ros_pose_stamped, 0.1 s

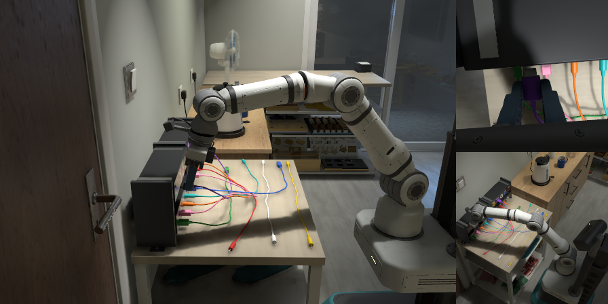R 723 163 154, 26 -2 -97, -4 -100 1, 20. Base. Camera 637 1154 624, -2 -93 -36, -100 2 -1
pose: {position: {x: 0.7228, y: 0.1629, z: 0.1537}, orientation: {x: 0.991, y: -0.022, z: 0.132, w: 0.005}}
gripper: {position: 0.0197}
base: {forward: 0.0000, left: 0.0000, turn_left: 0.000}

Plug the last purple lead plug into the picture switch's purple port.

pose: {position: {x: 0.7252, y: 0.1634, z: 0.1544}, orientation: {x: 0.991, y: -0.026, z: 0.129, w: 0.003}}
gripper: {position: 0.0003}
